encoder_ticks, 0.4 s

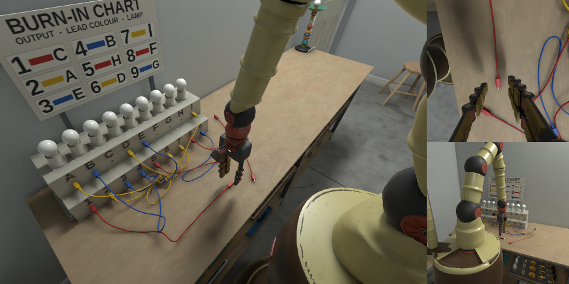R joints 24 20 24 123 0 13 86, 399 -160 74, 1 0 -100, 94 -35 1, 44. Torso joints 221. Base. Camera 279 290 688, 28 -66 -70, -91 -41 2
2317,2277,2316,3449,2051,2191,3032,44,221,0,0,2048

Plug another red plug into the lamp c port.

2314,2315,2336,3426,2051,2156,3014,22,221,0,0,2048
